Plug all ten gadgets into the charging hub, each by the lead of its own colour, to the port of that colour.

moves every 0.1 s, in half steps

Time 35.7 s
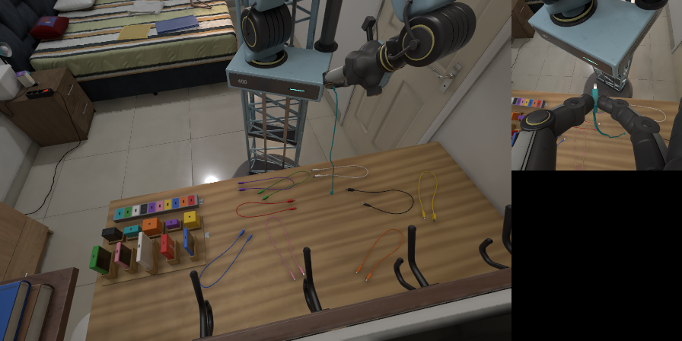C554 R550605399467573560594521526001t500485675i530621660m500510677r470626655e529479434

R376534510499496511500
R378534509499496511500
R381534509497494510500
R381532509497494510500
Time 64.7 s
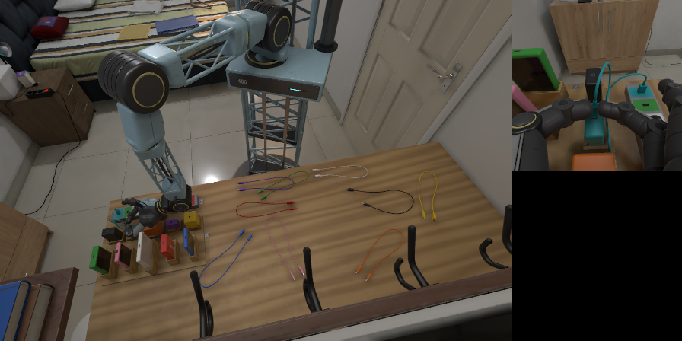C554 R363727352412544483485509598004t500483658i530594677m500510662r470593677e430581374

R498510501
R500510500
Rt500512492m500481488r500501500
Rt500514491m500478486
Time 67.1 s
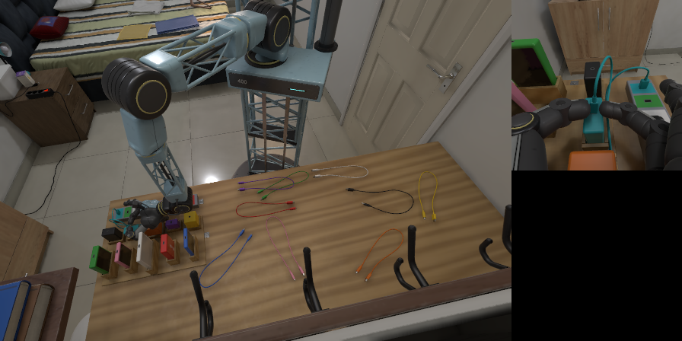C554 R363731352412544483485509598013t500478659i530597675m500515661r470597675e430585373

Rt500492499i500520489m500511499r500520488
Rt500496499i500519488m500507499r500519488
Rt500499500i500514490r500515489
Rt500501500i500510492r500511492
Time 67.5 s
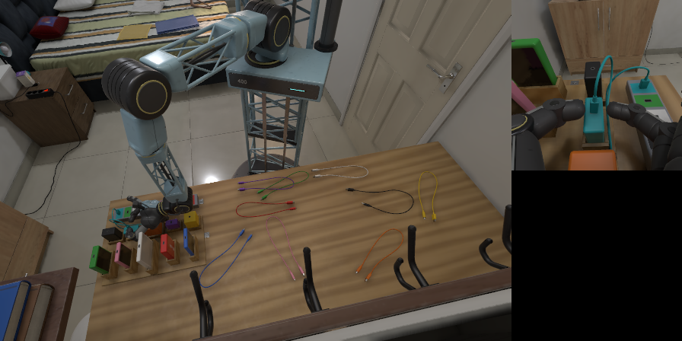C554 R363731352412544483485509598027t500473657i530619661m500523660r470619661e430585373

hold
Ri500504497
Rr500501499
R504498502
R511494501
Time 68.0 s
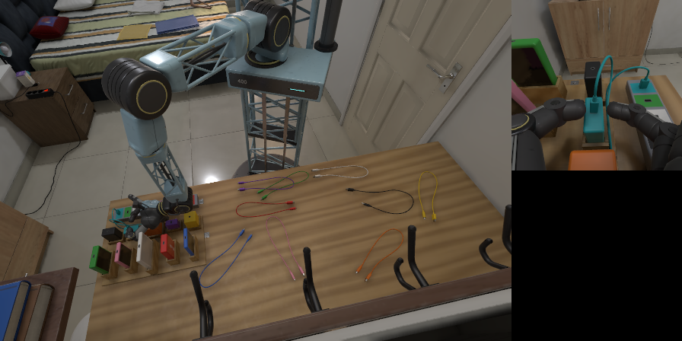C554 R364731352412544483485509598026t500474658i530625657m500523660r470624657e430585373

R518490504
R525482506e503480500
R531472507
R530458502
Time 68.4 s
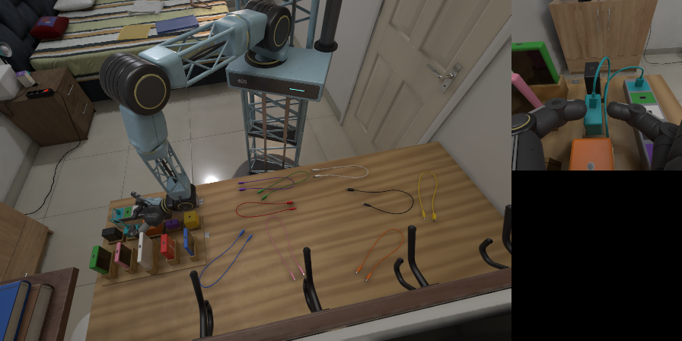C554 R368727353412544483485509599025t500475657i530625657m500523660r470625657e431580373

R527442499e514440502
R525432496e514434505
R525430496t500496501e516432505
R518450497t500496501
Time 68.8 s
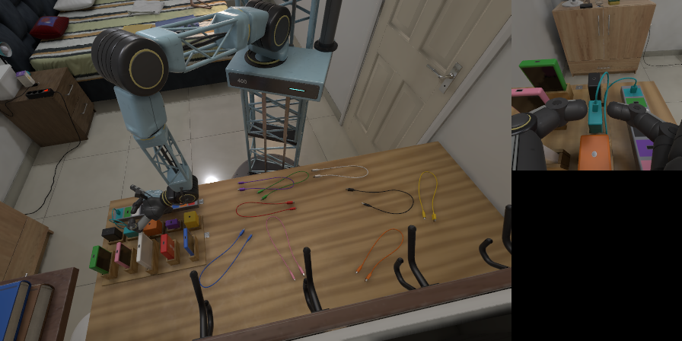C554 R373713354412544482485509598025t500475657i530625657m500523660r470625657e434567373

R503480500t500499501
hold
R498500501
hold
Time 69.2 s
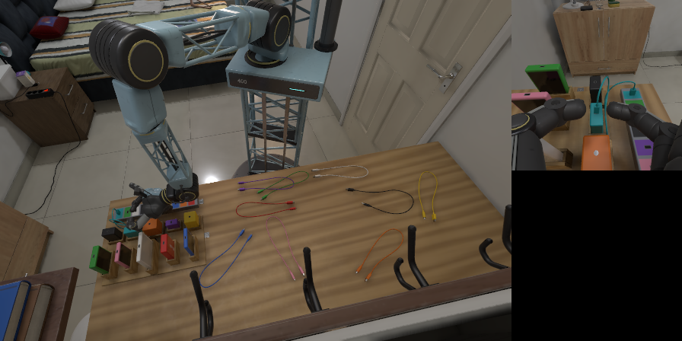C554 R373711354412544483485509598026t500474658i530625657m500523660r470625657e435565374

hold
hold
hold
hold
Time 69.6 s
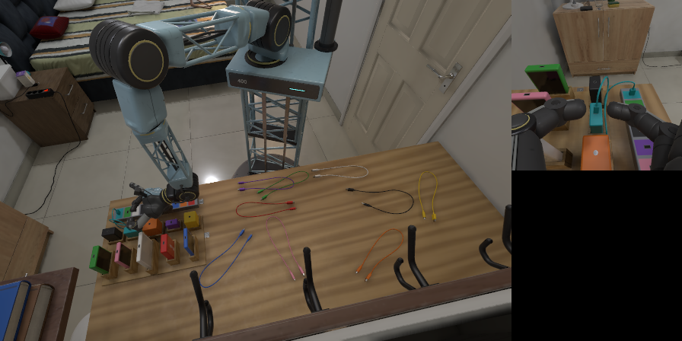C554 R373711354412544483485509598026t500474658i530625657m500523660r470625657e435565374

hold
hold
hold
Rt500499501m500501501
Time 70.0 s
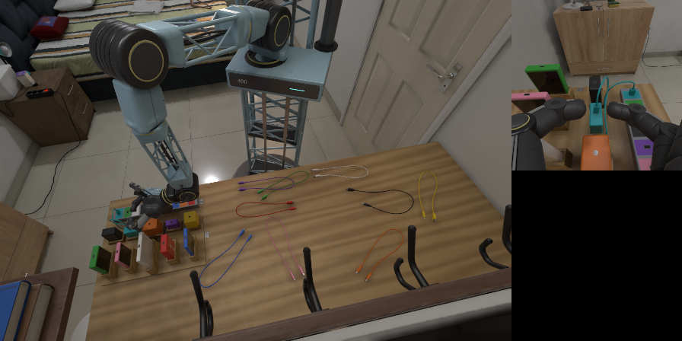C554 R373711354412544483485509598026t500474658i530625657m500523660r470625657e435565374

Rt500490510m500511510
Rt500468520m500534519
Rt500450519m500551518
Rt500446509m500554508
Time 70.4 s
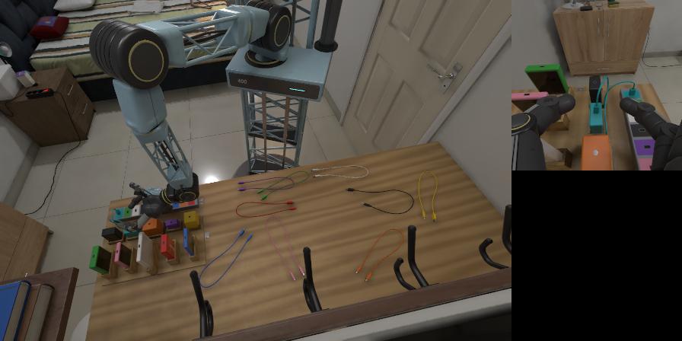C554 R373711354412544483485509598081t500449677i530625657m500553679r470625657e435565374

Rt500459500m500536500
Rt500477496m500519497
Rt500490497
hold
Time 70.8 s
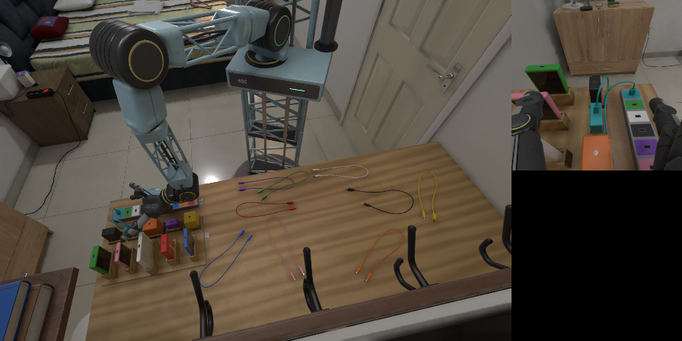C554 R373711354412544483485509598152t500409677i530625657m500590678r470625657e435565374

hold
hold
hold
hold
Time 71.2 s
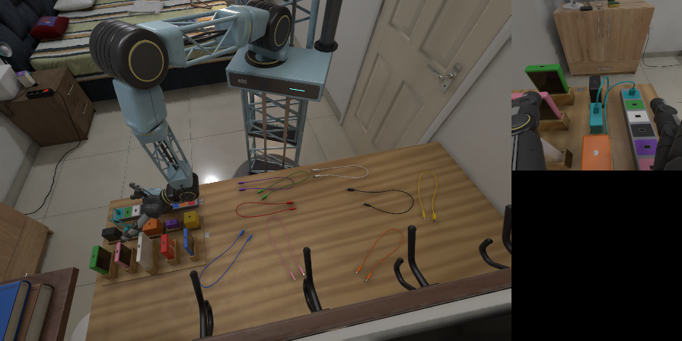C554 R373711354412544483485509598152t500407676i530625657m500590678r470625657e435565374

hold
hold
R499496498502508493500t500503500m500498500
R499494498502516486500t500506500m500494500
R498488497501526479500t500509500m500491500
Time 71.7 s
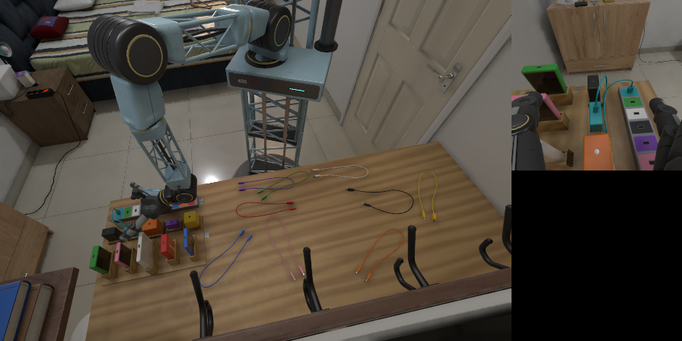C554 R373710354413548488491509599152t500410676i530625657m500588679r470625657e435562375

R496488498502534470500t500510500m500490500e489448531
R496486495499538466500t500510500m500490500e479446542
R493486498496540462500t500509500m500490500
R493486498491540459500t500507499m500490499
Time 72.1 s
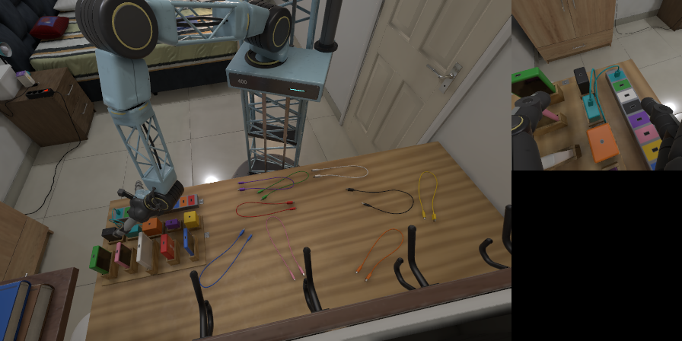C554 R373708354426567510520508598130t500422677i530625657m500575679r470625657e431552382

R493486498488542459500t500506499m500490499
R493486498484544459500t500506500m500490500e439478575
R492488499482544461500t500507500m500489500e430492582
R490488503479544463500t500508500m500489500e431498584
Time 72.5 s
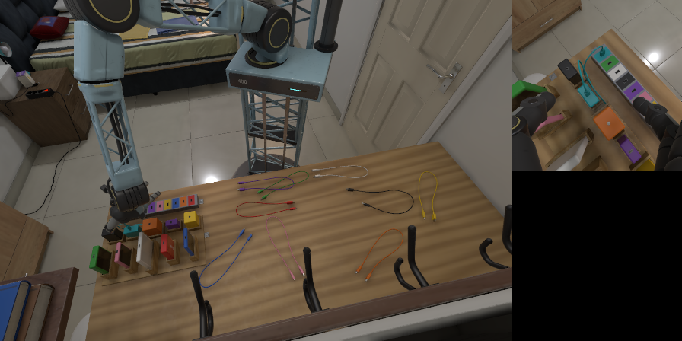C554 R372706353454586521553507585111t500428676i530625657m500563678r470625657e420547396

R492490503477546467500t500509500m500488500e434506584
R492490503475548471500t500509500m500488500e440508582
R492490503474548472500t500509500m500488500
R494490505472550476500t500509500m500488500
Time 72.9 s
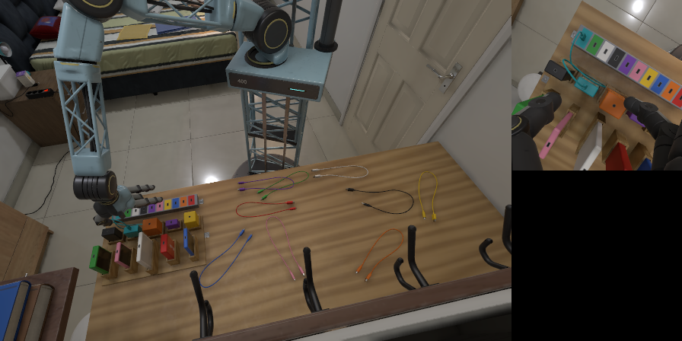C554 R371704353481597516580506560087t500438676i530625657m500549678r470625657e408547413

R495492506473552481500t500509500m500488500
R495492506475552487500t500509500m500488500
R495494506477554490500t500509500m500488500
R496494505484556492500t500509500m500488500
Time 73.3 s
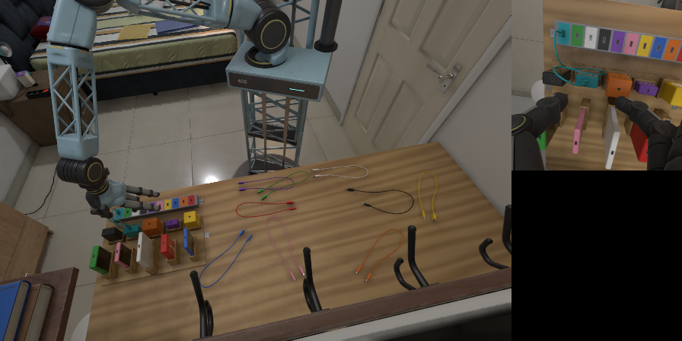C554 R370702354495600503597505522064t500447676i530625657m500535678r470625657e402546424

R495496504492558496500t500511500m500488500
R494498502499560498500t500512500m500488500
R494502502500560497500t500512500m500495500
R494504502499560498500t500512500m500495500
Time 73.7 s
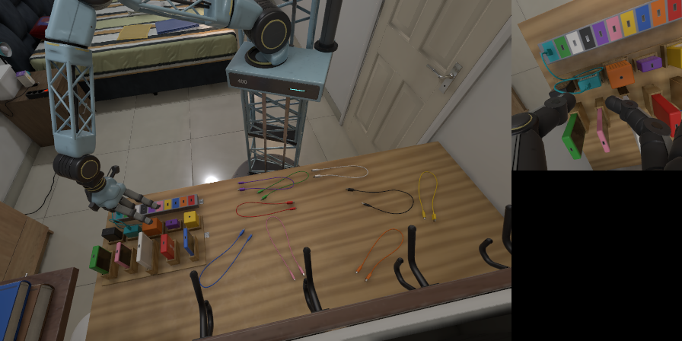C554 R369702355497600501597503477039t500459676i530625657m500522678r470625657e404545422

R494506505499558498500t500512500m500496500
R494504502499558498500t500513500
R495506504499558498500t500513500e506502485
R497508502499558498500t500503499m500495499r500499501
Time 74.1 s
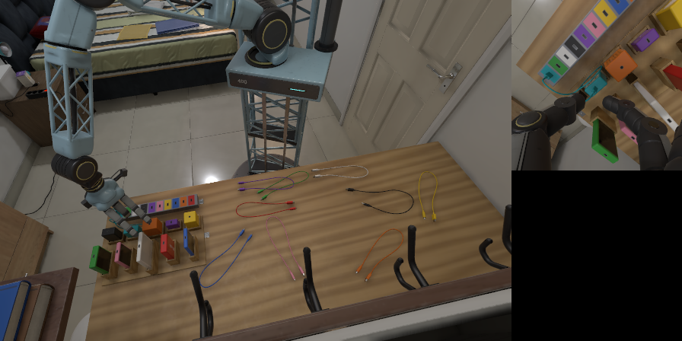C554 R368703355499600501577501437022t500473676i530625657m500518678r470625657e406544419

R497508502499560498500t500510496i500497503m500483493r500495504
R496506501499560498500t500503500i500500499m500501500r500499500
R497506502499558498500t500503500i500500499m500499500
R498508501499558498500t500508498i500497502m500493497r500497502
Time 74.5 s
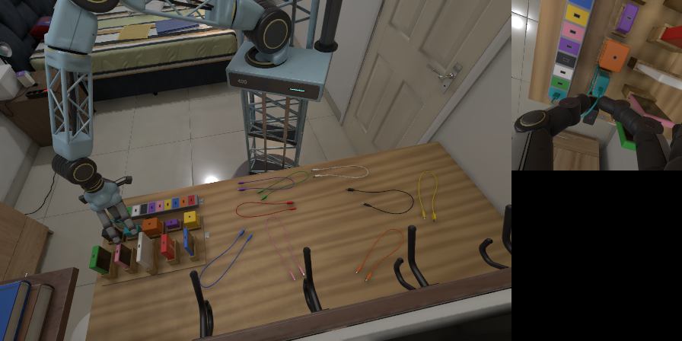C554 R367705356500600500542500409011t500479675i530623658m500513676r470622658e408544415

R497508502498558501500t500501501i500502499m500505502r500502499
R497508502498558501500
R497506502497560500500r500503498
R497508502498560497500
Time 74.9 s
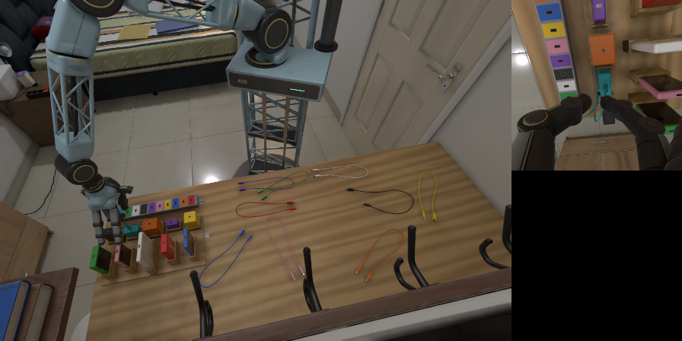C554 R366707356500600499497499400013t500480676i530625657m500516678r470625657e411544410

R497508502498558494500
R497510502495556491500m500501500
R496508501493554488500
R495504504494538492500
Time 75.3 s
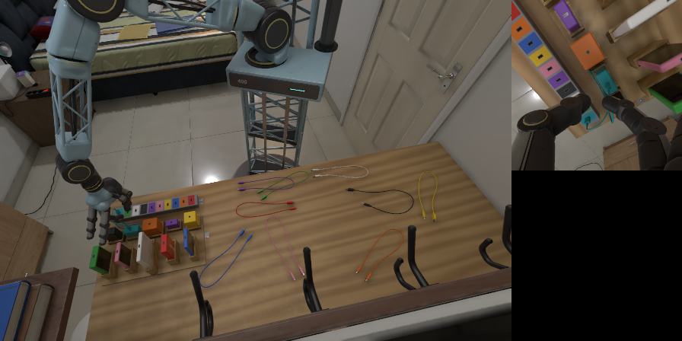C554 R366709356505600495455498411015t500479676i530624657m500518678r470625657e410546410

hold
R502500499
hold
R500500500499500498500
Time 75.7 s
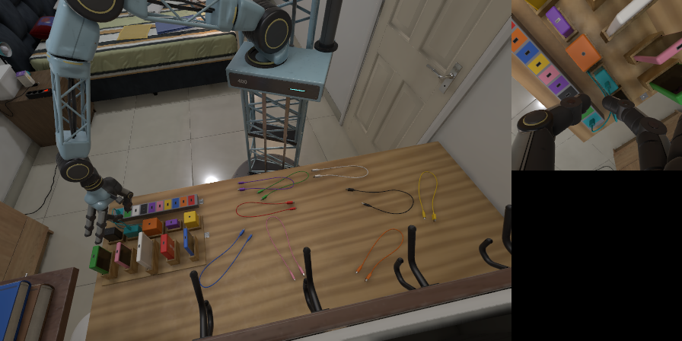C554 R365709357506600493449497414015t500479676i530624657m500518678r470625657e409546411

R498502501495518494500
R498506504490542487500
R496510505483554485500
R495510506481556485500
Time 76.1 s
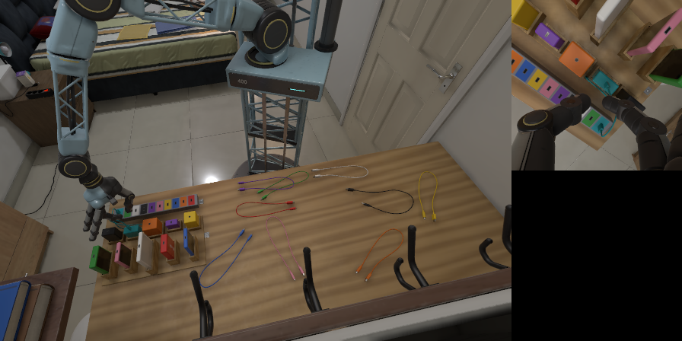C554 R365710357510598484429496430015t500479676i530624658m500518678r470625657e405548417

R496510508477554487500
R496512508475552487500
R498512507470550488500
R495512506467550490500e451534616
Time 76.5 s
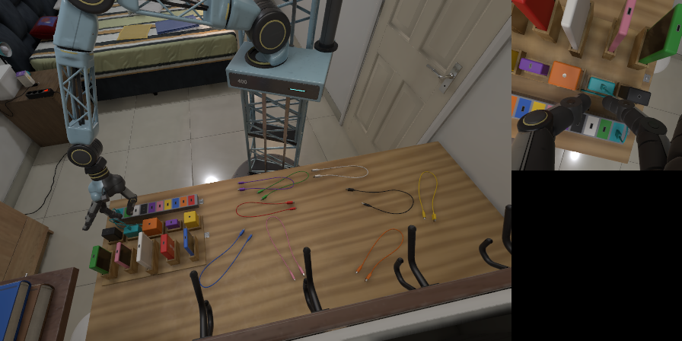C554 R364713357509593464407495464015t500479676i530624658m500518678r470625657e396551434

R496512508467538493500e451548624
R498514507468522494500e453564635
R498514507469512496500
R496514508469508496500
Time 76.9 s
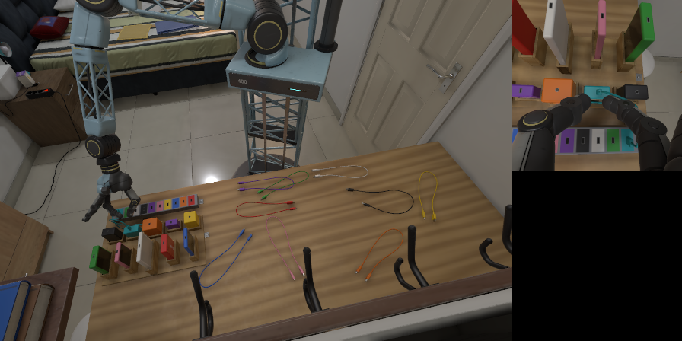C554 R364715358504582443401494485015t500479676i530624658m500518678r470625657e386564459

R496516508466504496500e473620645
R493520508465500497500e485626631
R494528505473500498500e494604590
R495530504486500498500e497574542
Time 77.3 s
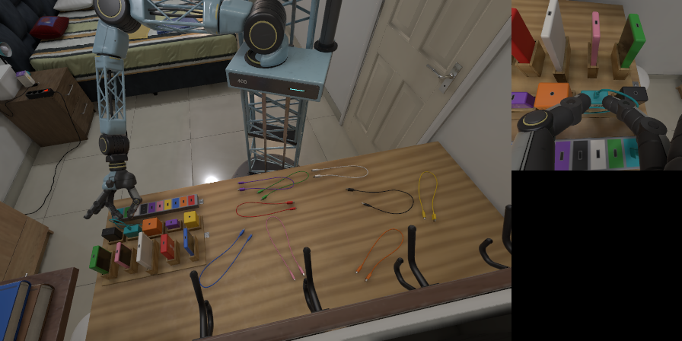C554 R362719359505568427401494488015t500479676i530624658m500518678r470625657e383586483

R500522500e500536520
Re499518506
R500500500498500501500
hold
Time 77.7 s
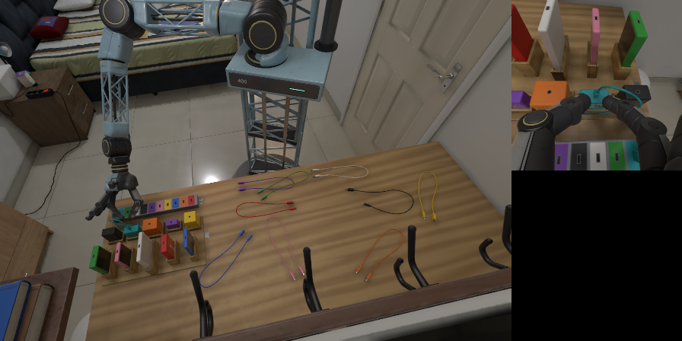C554 R362722359505566425401494488015t500479676i530624658m500518678r470625657e382591486

hold
R499510488
R498520478
R499524473
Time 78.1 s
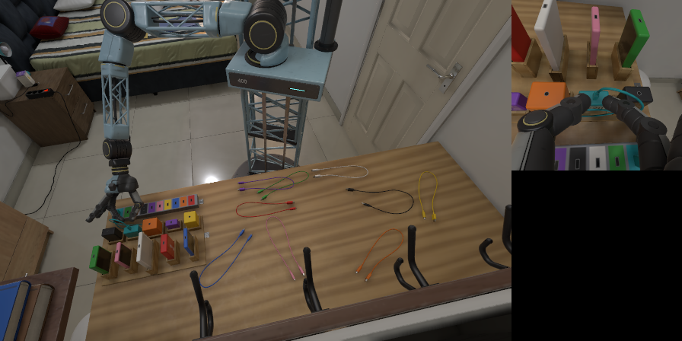C554 R362724357506566425401494488015t500479676i530624658m500518678r470625657e382593484

R499520476
R503516480
R502512486
R499506493
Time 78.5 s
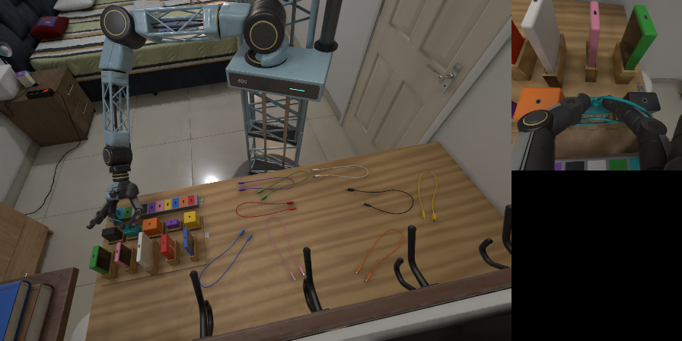C554 R362728352506566425401494488015t500479676i530624658m500518678r470625657e382597479

hold
hold
Rt500502500m500498500
Rt500506500m500495500
Rm500495500
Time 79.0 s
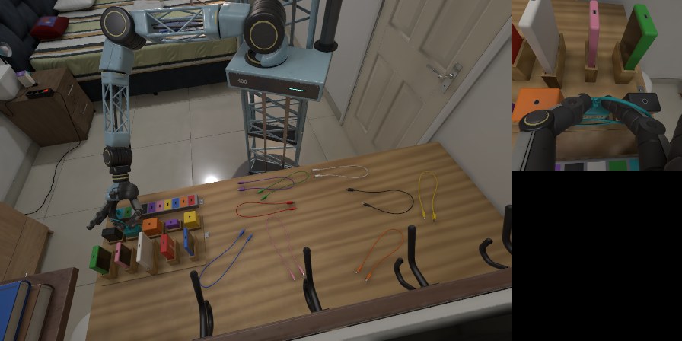C554 R362729352505566425401494488010t500482676i530624658m500516678r470625657e382598479

Rt500506500m500494500
Rt500501500m500494500
Rt500501499m500499499
Rt500513494i500499501m500482491r500498502
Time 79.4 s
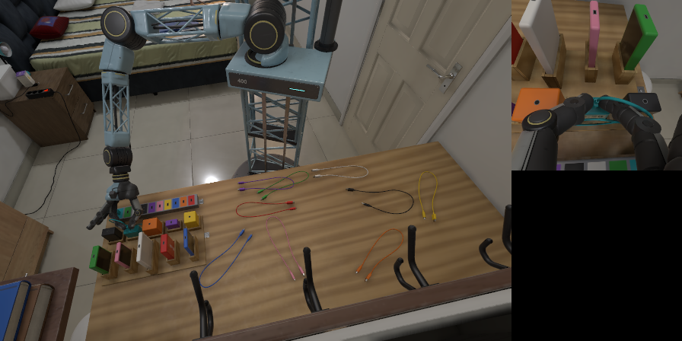C554 R362728352505566425401494488005t500484676i530624658m500512678r470625657e382598479

Rt500526487i500495504m500466479r500495505
Rt500534481i500491507m500455469r500491508
Rt500532482i500491507r500491507
Ri500492506r500492506
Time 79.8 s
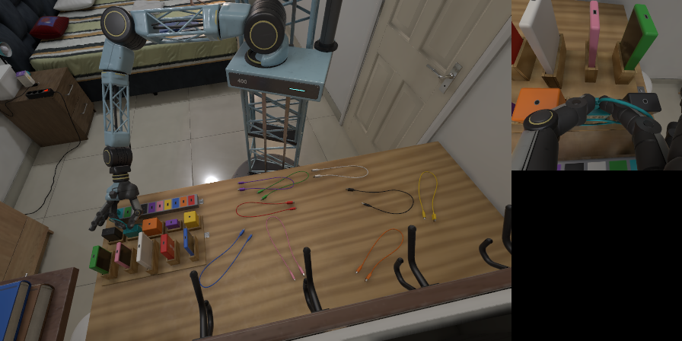C554 R362729352505566425401494488001t500487675i530616664m500511677r470616665e382598479

Ri500492505r500492506
Ri500492505r500492505
Ri500509493r500508493
Ri500516488r500513490
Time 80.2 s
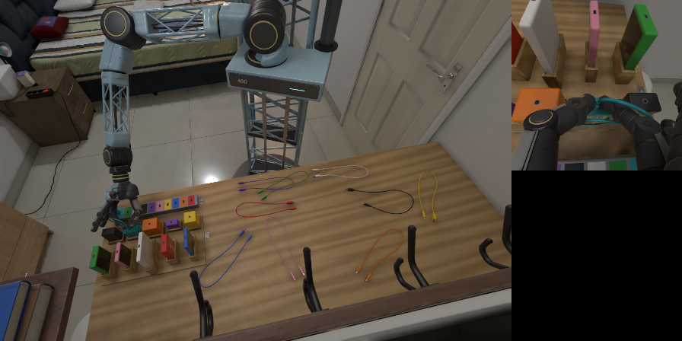C554 R362728352505566425401494488001t500487675i530614666m500511677r470613666e382598479

Rr500516487
Ri500509492r500509492
hold
Ri500502498r500506495
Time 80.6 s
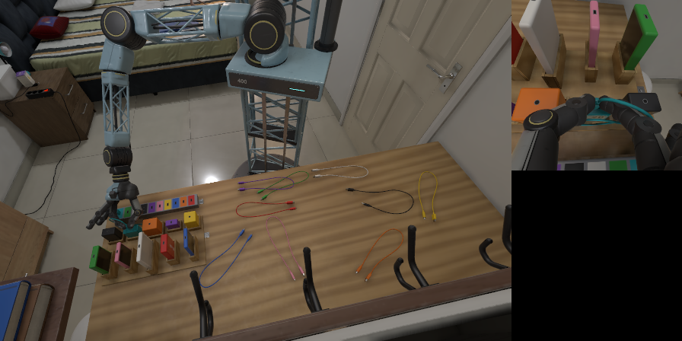C554 R362728352505566425401494488001t500487675i530626656m500511677r470621660e382598479

hold
hold
hold
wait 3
R502500499
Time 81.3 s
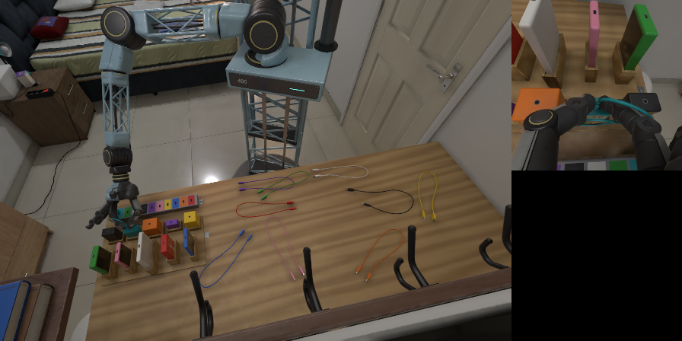C554 R362729352505566425401494488001t500487675i530627655m500511677r470626656e382598479

R503506498
R505514496
R503520498
R502524499
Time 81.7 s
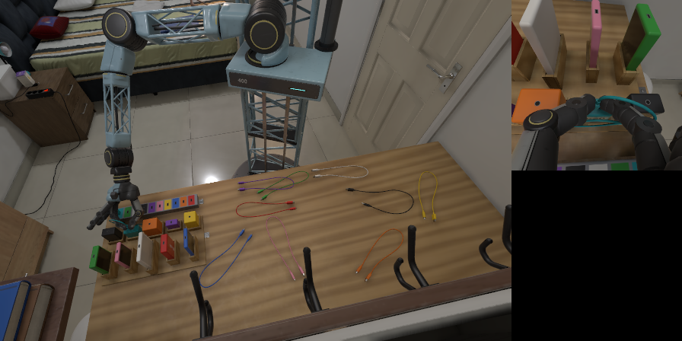C554 R363729351505565425401494488000t500488675i530627655m500511677r470626656e382599479

hold
R500522500
hold
hold
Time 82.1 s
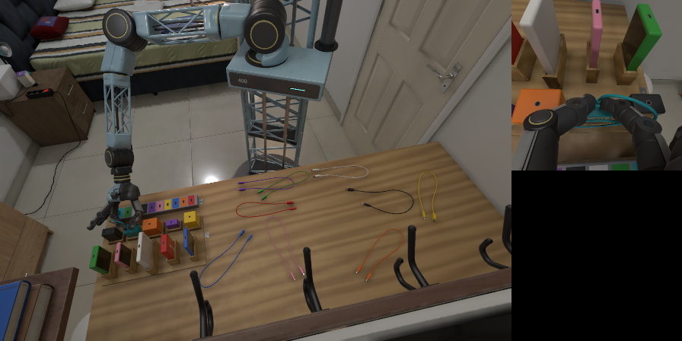C554 R363729351505565425401494488000t500488674i530627655m500511677r470626656e382600479

R500526500
R500528500
hold
Rr500500499
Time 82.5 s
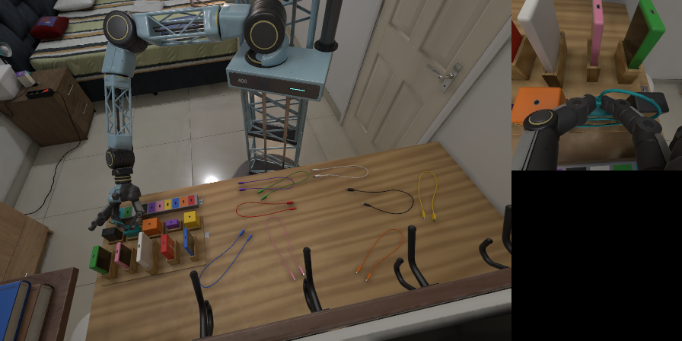C554 R363731351506565424401494488000t500488674i530627655m500512677r470626656e382601479

R497516500
Rr500501499
R497514500r500504496
R497510500
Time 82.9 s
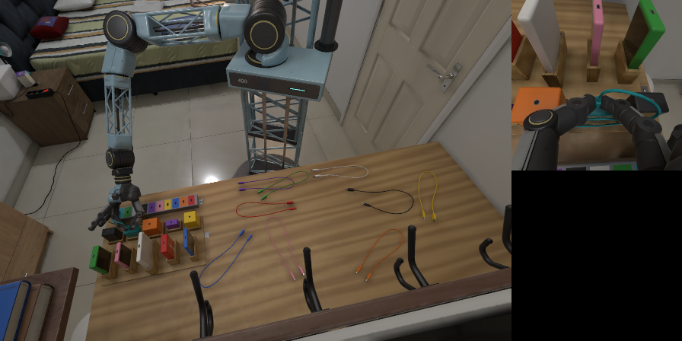C554 R363731351506565425401494488000t500488674i530627655m500512677r470624658e382601479

R497504500r500503497
R497502500
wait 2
Rt500516493m500475488r500502498
R500500500t500501500m500499500r500501500
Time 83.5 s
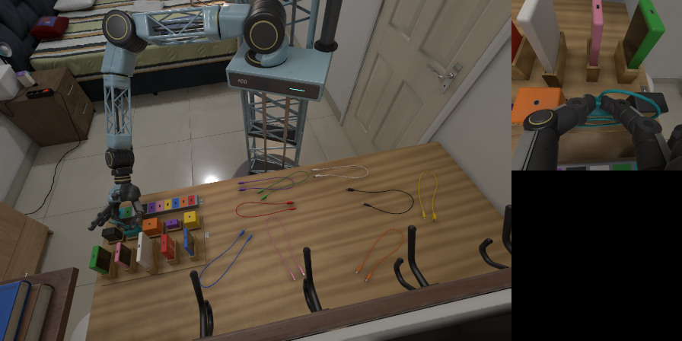C554 R363731351506566425401494488001t500488674i530627655m500512677r470624658e382600479

R500498503t500499500m500501500
R498496504
R499492508t500500499r500499501
R499486516t500499499m500500499r500501500
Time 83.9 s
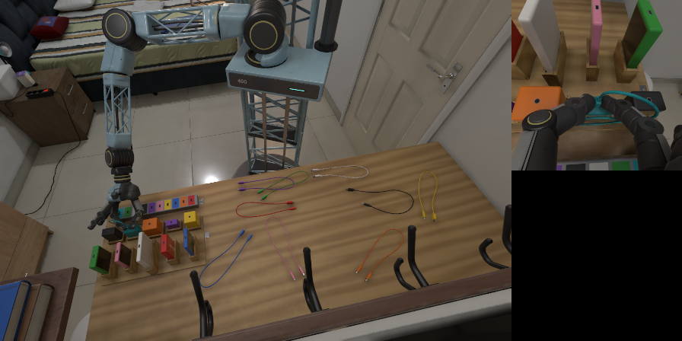C554 R363730352505566425401494488005t500486675i530627655m500515678r470624657e382599480

R500472523t500497499m500501499
R499460528
R500452523t500498500m500502500
R499448516t500498501i500499501
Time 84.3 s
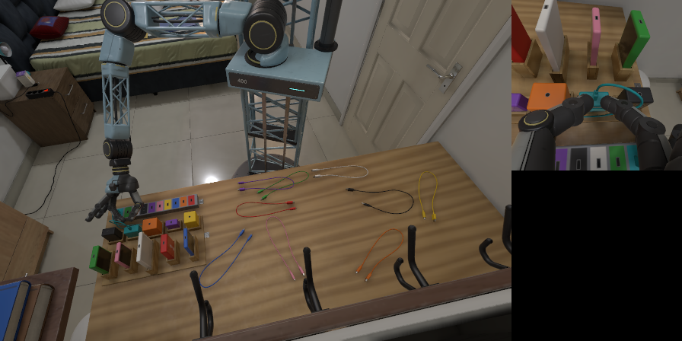C554 R363722357505566425401494488009t500483674i530627655m500516677r470623659e382592485

R500446513t500498501
R500450513t500498501r500502498
R501470507t500498501i500499501
R500490500
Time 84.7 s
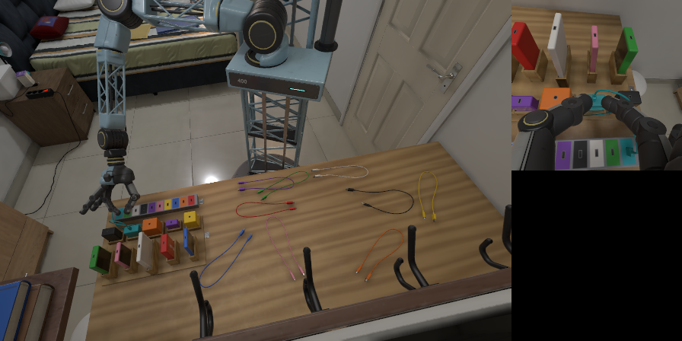C554 R363712360505566425401494488012t500482675i530626656m500517678r470622659e383582488

Rr500503497
Rm500501500
R503498500t500497500m500503500r500504496
R510486503503494500500e502470483
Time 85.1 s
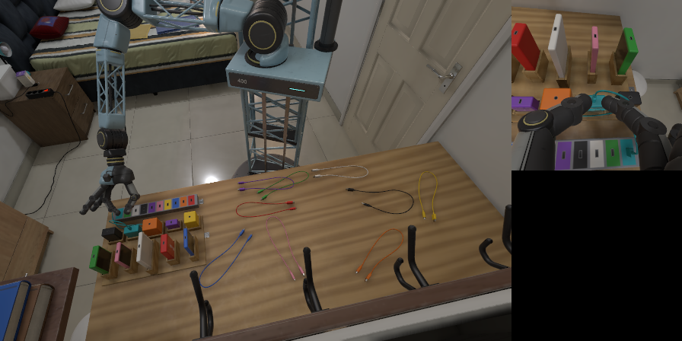C554 R363712360505566425401494488013t500481675i530625657m500517678r470622660e383582488

R521474504506488501500e504442466
R539472508511478501500e508418435
R554476511518466504500
R563478512523456507500
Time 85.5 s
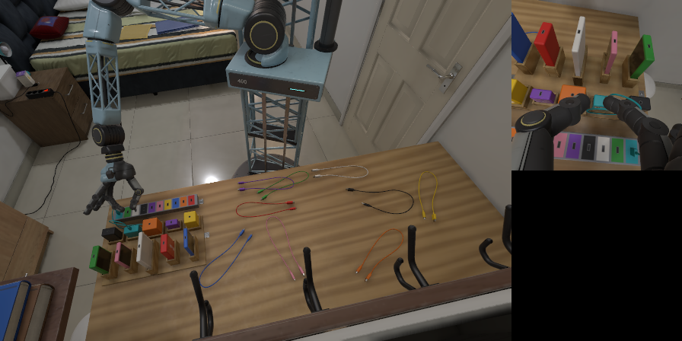C554 R371707362516572432404494472018t500478675i530625657m500519678r470622659e385566476

R566478510529450511500
R564480511528448514500
R564482511528448516500
R563486512526448518500
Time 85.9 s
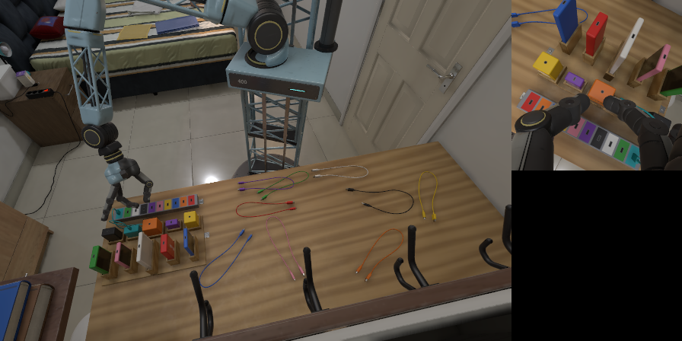C554 R385703365528585455422493438018t500478675i530625657m500519678r470622659e394546450

R561490511523448520500
R563494509520446520500
R561496511517446522500
R560498512514444522500
